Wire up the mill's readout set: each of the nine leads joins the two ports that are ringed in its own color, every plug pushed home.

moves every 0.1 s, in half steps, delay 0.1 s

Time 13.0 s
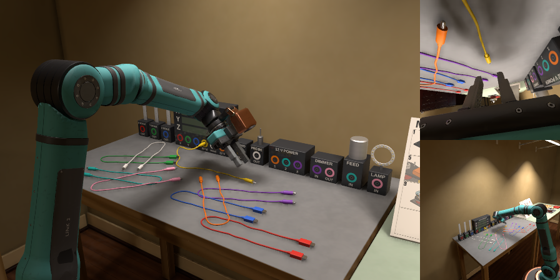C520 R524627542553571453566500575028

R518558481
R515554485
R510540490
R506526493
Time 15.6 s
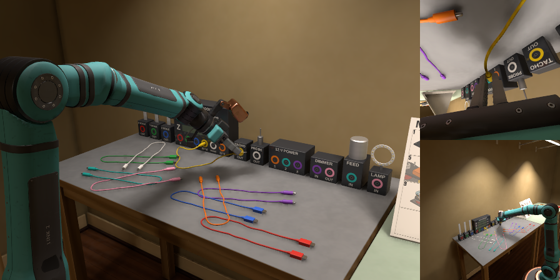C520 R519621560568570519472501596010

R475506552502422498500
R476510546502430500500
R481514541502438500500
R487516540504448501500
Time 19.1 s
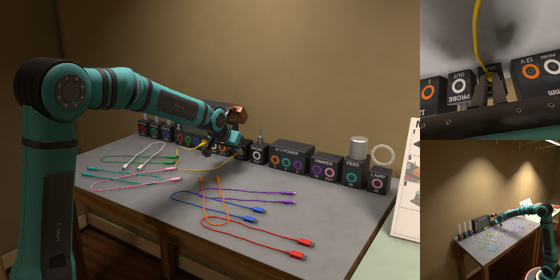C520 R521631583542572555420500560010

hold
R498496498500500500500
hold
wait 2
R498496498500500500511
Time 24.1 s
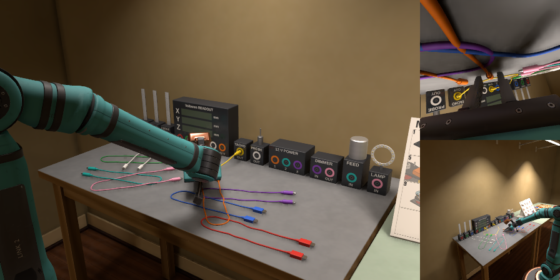C520 R488638543493557582400500491028

R498498500500500500472
hold
hold
hold
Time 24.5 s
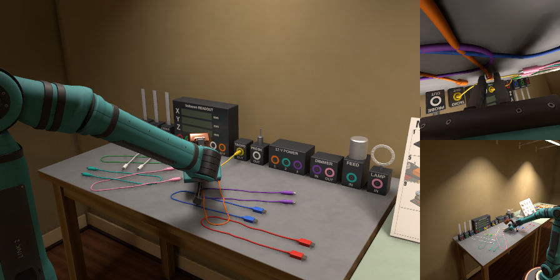C520 R488638543493557582400500491012

hold
hold
hold
hold
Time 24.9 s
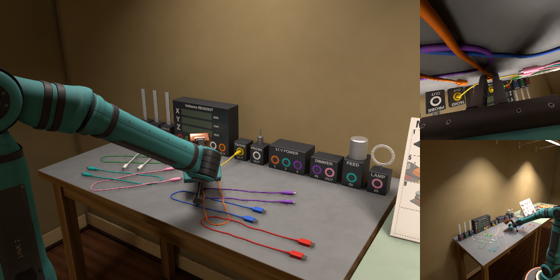C520 R488638543493557582400500491011

hold
hold
R498474498
R500448502498502500500
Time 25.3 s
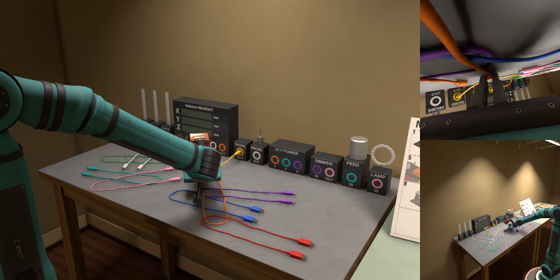C520 R488638543493557582400500491011

R504424521486510499500
R509416543472520498500
R516430569463532500500
R518448586465542501500
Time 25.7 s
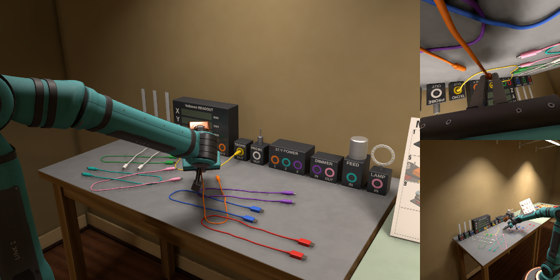C520 R488628546496563578400499496011

R522468597473548500500
R523480603486552499500
R524490607496554499500
R521496601507552497500
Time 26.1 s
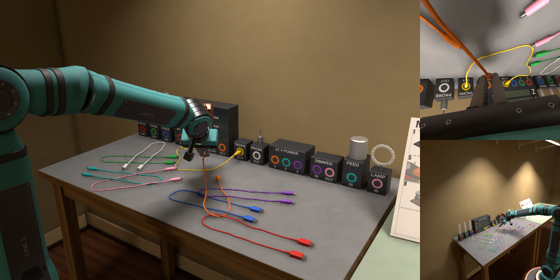C520 R493622563516576563403500524011

R520502588516544493500
R515504573523538489500
R514508560525532487500
R512510550523526489500
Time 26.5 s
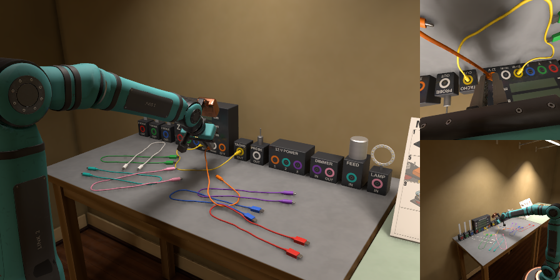C520 R496622577533572562411501546011

R510512541519520488500
R511512533517514489500
R513520534514510491500
R517528536511508494500
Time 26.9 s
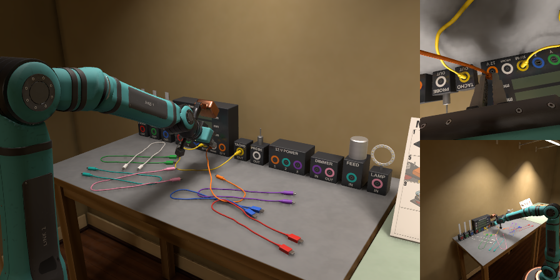C520 R498624585546561564418501557011

R521534535
R520532531
R515520517
hold
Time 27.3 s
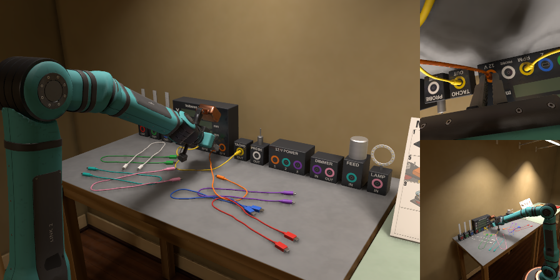C520 R502631591549557565420500560011

hold
R500498498
hold
hold
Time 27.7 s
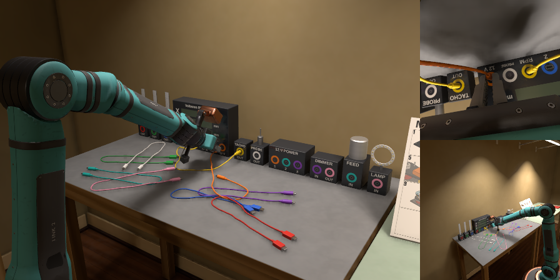C520 R502631592549557566420500560011

hold
hold
hold
R501496496
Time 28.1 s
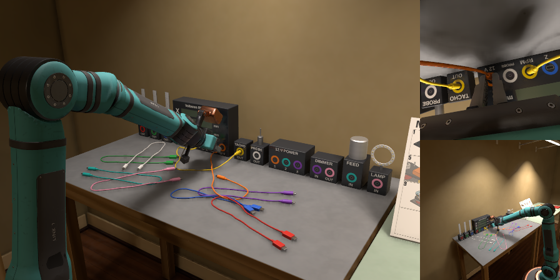C520 R502631592549557565420500560011

hold
hold
R498496498
R498496498
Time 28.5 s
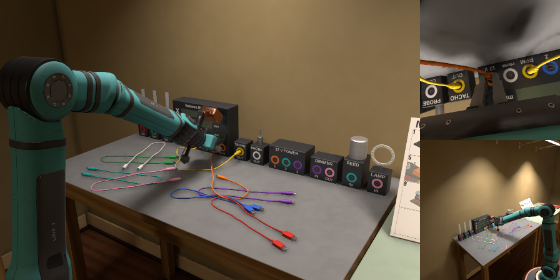C520 R503631592549557566420500560011

hold
hold
R500496498498500502500
R500492500
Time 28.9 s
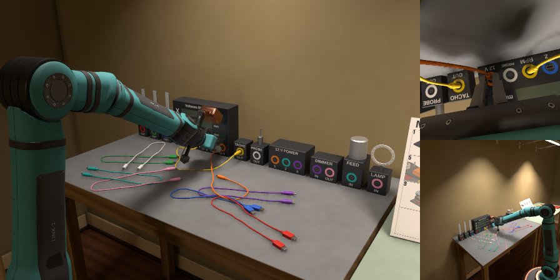C520 R502631592549557565420500560011

R502492502497500503500
R503492505
R507496508
R507496508
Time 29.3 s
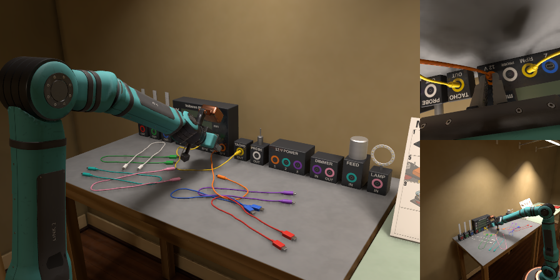C520 R503630592548559565420500560011

R507496508
R506496509
R508496510
R510496512
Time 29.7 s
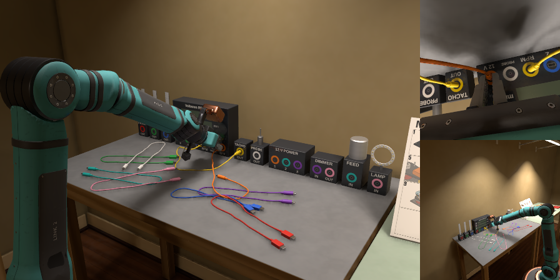C520 R504630594548560564420500560011

R510496512
R510496512
R511496515
R515496517
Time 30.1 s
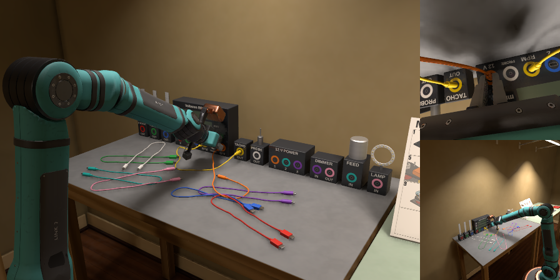C520 R504631594548560564420500560011

R514496519
R500498500500500500500
R498496498502500498500
hold
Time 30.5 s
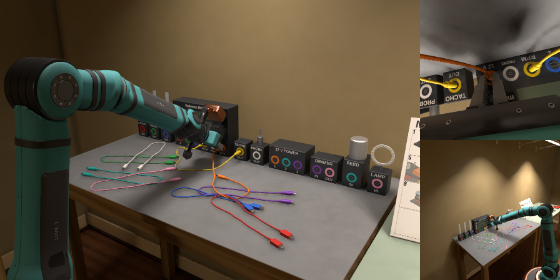C520 R505631595548561563420500561011

hold
R498496498
hold
R498496498502500498510
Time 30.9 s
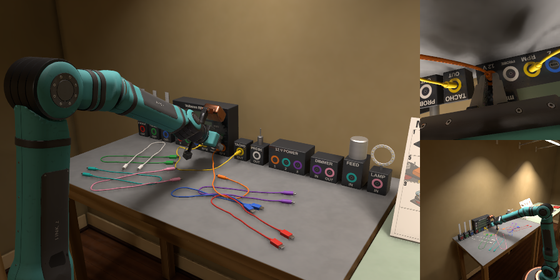C520 R505631595548560564420500560011

R498494498502498498508
hold
R501496496
hold
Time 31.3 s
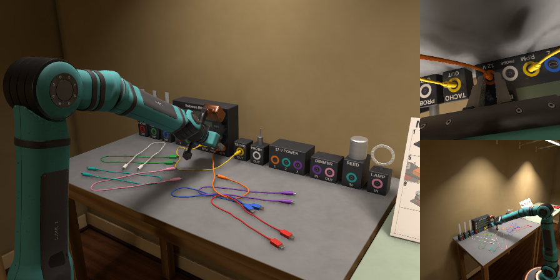C520 R504630595548559565420500560019

R499498494502500498500
R496496491503502497500
R494496491505500497500
hold
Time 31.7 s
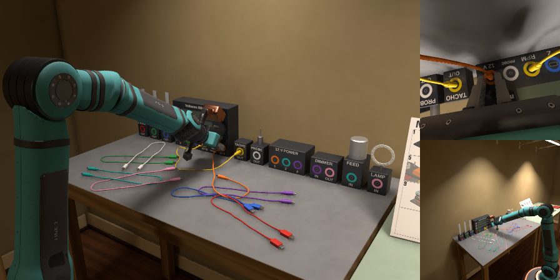C520 R504630594549558565420500560019

hold
R498498498500500500481
hold
hold
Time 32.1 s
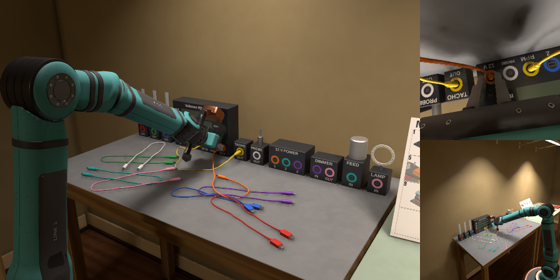C520 R504630594549557566420500560011

hold
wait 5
R497498497
hold
hold
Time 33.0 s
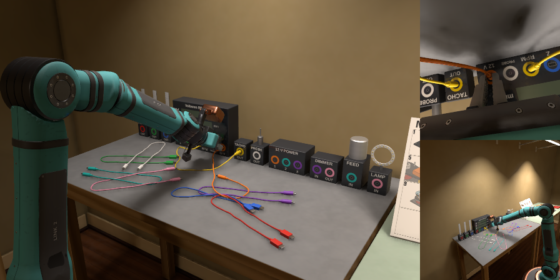C520 R504630594549557565420500560011

hold
R498498498
R500498502
R503498505
R504498509
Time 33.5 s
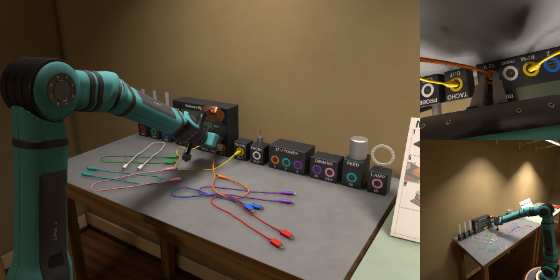C520 R504630594549558565420500560011

R508498512
R511498515
R512498519
R516498522
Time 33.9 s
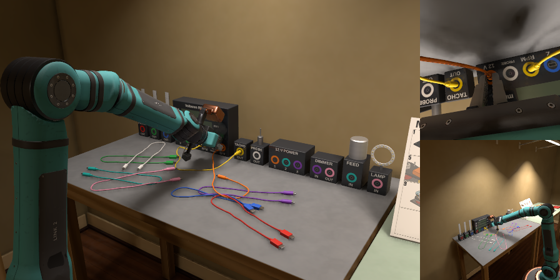C520 R504630594549559565420500560011

R500498500500500500500
R498498498502500498500
hold
hold
